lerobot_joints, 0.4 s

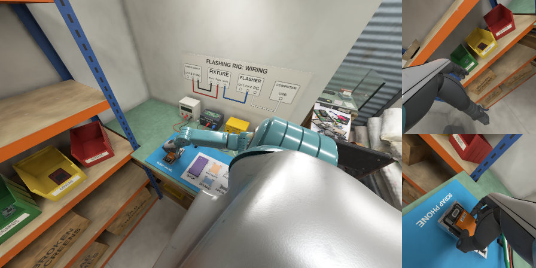R joints 11 47 -20 91 35 -47 19, 473 -392 23, 0 0 -100, 100 1 0, 24, tips 16 20 106, 16 74 107, 6 44 69. L joints 61 40 -60 126 37 -98 67, 455 150 250, 0 0 -100, -100 0 0, 96, tips 15 12 123, 21 -106 124, 4 -106 125. Torso joints 383. Base. Head -59 43. Camera 87 -70 644, 37 -62 -69, -86 -52 0
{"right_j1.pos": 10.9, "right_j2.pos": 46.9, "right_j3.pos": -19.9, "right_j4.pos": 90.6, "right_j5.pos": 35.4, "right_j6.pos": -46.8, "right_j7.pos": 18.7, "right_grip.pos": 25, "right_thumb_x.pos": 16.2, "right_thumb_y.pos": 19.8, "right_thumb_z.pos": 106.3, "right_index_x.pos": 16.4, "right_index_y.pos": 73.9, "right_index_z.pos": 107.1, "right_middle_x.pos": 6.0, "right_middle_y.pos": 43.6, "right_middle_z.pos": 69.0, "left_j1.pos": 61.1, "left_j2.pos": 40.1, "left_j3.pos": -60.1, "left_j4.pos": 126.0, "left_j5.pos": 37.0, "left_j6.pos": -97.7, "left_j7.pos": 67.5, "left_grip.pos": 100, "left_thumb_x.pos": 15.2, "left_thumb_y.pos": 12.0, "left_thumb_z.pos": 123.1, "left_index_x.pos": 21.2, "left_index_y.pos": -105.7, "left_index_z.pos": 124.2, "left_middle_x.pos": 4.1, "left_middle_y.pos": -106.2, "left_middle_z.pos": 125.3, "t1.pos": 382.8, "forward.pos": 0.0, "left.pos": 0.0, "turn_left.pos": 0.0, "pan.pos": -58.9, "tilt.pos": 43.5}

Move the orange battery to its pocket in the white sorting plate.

{"right_j1.pos": 10.8, "right_j2.pos": 47.2, "right_j3.pos": -19.8, "right_j4.pos": 91.2, "right_j5.pos": 35.6, "right_j6.pos": -47.4, "right_j7.pos": 18.9, "right_grip.pos": 9, "right_thumb_x.pos": 16.2, "right_thumb_y.pos": 23.7, "right_thumb_z.pos": 105.3, "right_index_x.pos": 17.4, "right_index_y.pos": 68.9, "right_index_z.pos": 106.1, "right_middle_x.pos": 6.0, "right_middle_y.pos": 43.6, "right_middle_z.pos": 65.5, "left_j1.pos": 61.1, "left_j2.pos": 40.1, "left_j3.pos": -60.1, "left_j4.pos": 126.0, "left_j5.pos": 37.0, "left_j6.pos": -97.7, "left_j7.pos": 67.5, "left_grip.pos": 100, "left_thumb_x.pos": 15.2, "left_thumb_y.pos": 12.0, "left_thumb_z.pos": 123.1, "left_index_x.pos": 21.2, "left_index_y.pos": -105.7, "left_index_z.pos": 124.2, "left_middle_x.pos": 4.1, "left_middle_y.pos": -106.2, "left_middle_z.pos": 125.3, "t1.pos": 382.8, "forward.pos": 0.0, "left.pos": 0.0, "turn_left.pos": 0.0, "pan.pos": -58.9, "tilt.pos": 43.5}
